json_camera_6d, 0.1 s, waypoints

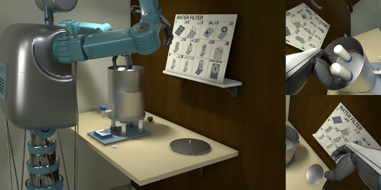R 83 -228 1498, -1 97 22, 74 -14 66, 47, tips 15 16 125, 24 77 125, 6 78 125. L -112 -136 1764, -1 97 24, -95 -8 30, 46, tips 15 -16 125, 24 -77 125, 6 -77 125. Base. Camera 618, 1 -97 -23
{"right": {"position": [0.083, -0.228, 1.498], "rotation": [-0.676, -0.173, 0.716, 0.737, -0.144, 0.661], "gripper": 0.047, "thumb": [0.015, 0.016, 0.125], "index": [0.024, 0.077, 0.125], "middle": [0.006, 0.078, 0.125]}, "left": {"position": [-0.112, -0.136, 1.764], "rotation": [-0.307, 0.220, -0.926, -0.952, -0.084, 0.295], "gripper": 0.046, "thumb": [0.015, -0.016, 0.125], "index": [0.024, -0.077, 0.125], "middle": [0.006, -0.077, 0.125]}, "base": [0.000, 0.000, 0.000]}

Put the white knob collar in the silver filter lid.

{"right": {"position": [0.082, -0.228, 1.498], "rotation": [-0.671, -0.177, 0.720, 0.741, -0.148, 0.655], "gripper": 0.047, "thumb": [0.015, 0.016, 0.125], "index": [0.024, 0.077, 0.125], "middle": [0.006, 0.078, 0.125]}, "left": {"position": [-0.111, -0.136, 1.764], "rotation": [0.444, 0.212, -0.871, -0.896, 0.094, -0.434], "gripper": 0.046, "thumb": [0.015, -0.016, 0.125], "index": [0.024, -0.077, 0.125], "middle": [0.006, -0.077, 0.125]}, "base": [0.001, 0.000, 0.000]}
